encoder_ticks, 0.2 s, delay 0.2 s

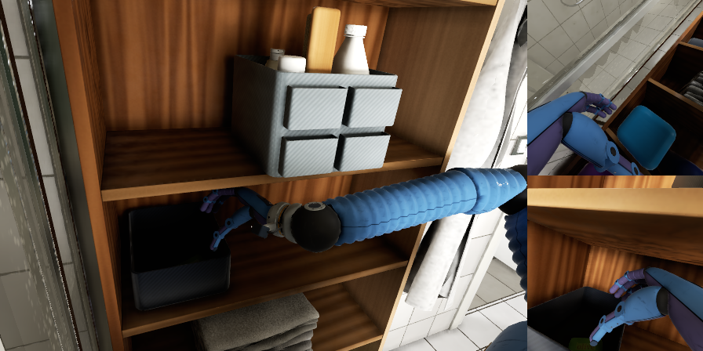R joints 140 30 -98 122 -139 56 -56, 667 144 1117, 40 63 -66, 86 -1 51, 73, tips 15 -2 143, 23 85 142, 6 85 142, -11 86 137. L joints -31 8 -4 111 25 45 61, 357 249 422, 87 -46 15, -41 -87 -27, 116, tips 15 27 139, 23 -111 142, 6 -111 142, -11 -112 137. Torso joints 152. Camera 105 286 1512, 83 -37 -42, -37 -92 8
3639,2391,932,3436,471,2688,1410,73,15,-2,143,23,85,142,6,85,142,-11,86,137,1697,2134,2001,3310,2334,2558,2746,116,15,27,139,23,-111,142,6,-111,142,-11,-112,137,152

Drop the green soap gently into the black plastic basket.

3714,2401,972,3474,736,2754,1405,73,15,-2,143,23,85,142,6,85,142,-11,86,137,1698,2134,2001,3309,2334,2558,2746,116,15,27,139,23,-111,142,6,-111,142,-11,-111,137,153
